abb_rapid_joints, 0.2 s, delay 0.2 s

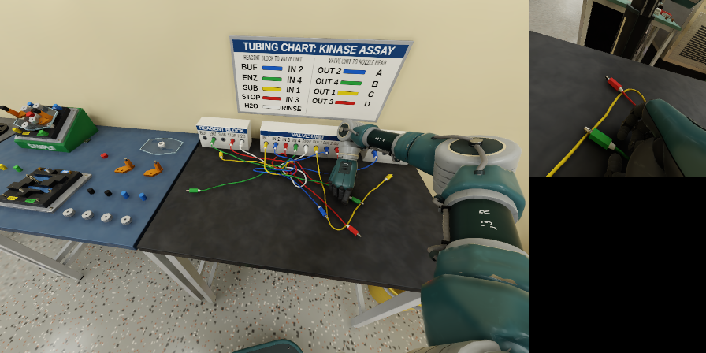R joints 89 50 -115 59 -57 104 52, 471 -373 -2, -19 -17 -97, -74 67 3, 10, tips 18 29 106, 18 64 108, 6 44 71, -10 41 62, -22 39 56. Torso joints 658. Base. Head -12 46. Camera 133 -21 530, 68 -14 -72, -20 -98 0
MoveAbsJ [89.1,49.5,-114.7,58.8,-56.6,104.1,52.3], vmax, fine, tool0;
g_MoveTo 9.9;
Set_thumb [17.6,29.3,106.1];
Set_index [18.1,64.3,107.8];
Set_middle [6.0,44.2,70.6];
Set_ring [-10.0,40.8,62.2];
Set_little [-21.9,39.4,55.7];
Set_torso [658.2];
Set_base [0.0,0.0,0.0];
Set_head [-11.6,46.1];

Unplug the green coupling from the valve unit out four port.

MoveAbsJ [90.2,49.9,-114.5,59.5,-56.6,104.9,52.9], vmax, fine, tool0;
g_MoveTo 9.8;
Set_thumb [17.4,29.5,106.1];
Set_index [18.5,64.0,107.4];
Set_middle [6.0,43.3,74.0];
Set_ring [-9.7,40.8,65.0];
Set_little [-20.9,39.3,57.4];
